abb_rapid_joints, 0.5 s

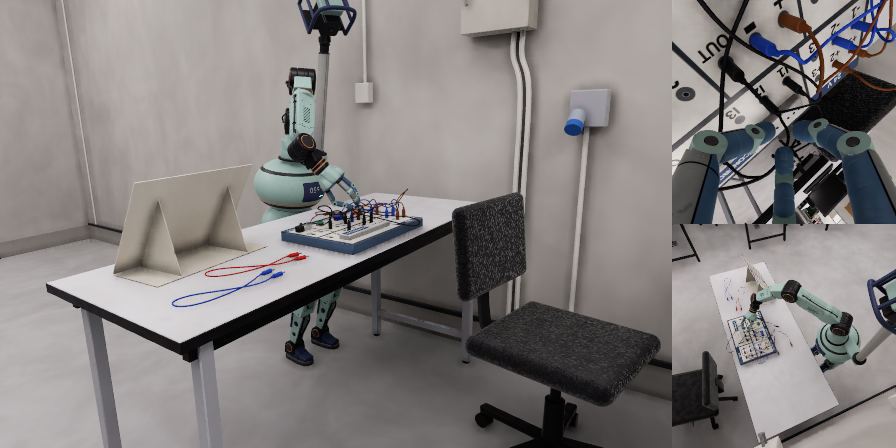R joints 46 55 76 61 56 -119, 536 -342 868, 54 39 -74, 64 38 67, 19, tips 0 -18 146, 15 9 147, -15 9 146. Torso joints 278. Base. Camera 1503 -1619 1174, -62 75 -23, 78 63 -3
MoveAbsJ [45.6,54.7,75.9,61.5,55.9,-118.8], vmax, fine, tool0;
g_MoveTo 18.9;
Set_thumb [0.0,-17.6,146.4];
Set_index [15.2,8.7,146.7];
Set_middle [-14.8,8.7,146.4];
Set_torso [278.1];
Set_base [0.0,0.0,0.0];

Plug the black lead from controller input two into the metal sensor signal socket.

MoveAbsJ [47.7,46.5,77.0,37.5,65.1,-81.4], vmax, fine, tool0;
g_MoveTo 19.0;
Set_thumb [0.0,-17.7,146.4];
Set_index [15.7,8.9,146.6];
Set_middle [-15.1,9.1,146.1];
Set_base [-0.2,0.0,0.0];
